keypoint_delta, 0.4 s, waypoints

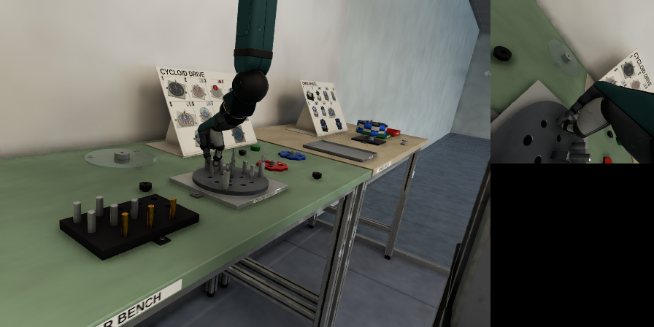R -58 239 840, 9 98 16, -73 -4 68, 1, tips 15 34 124, 16 57 125, 7 44 65. Base. Camera 297, 3 27 96, 99 -12 0

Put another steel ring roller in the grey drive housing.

R500497500503500497497499503t501498500i499502500m500500501 B500500500
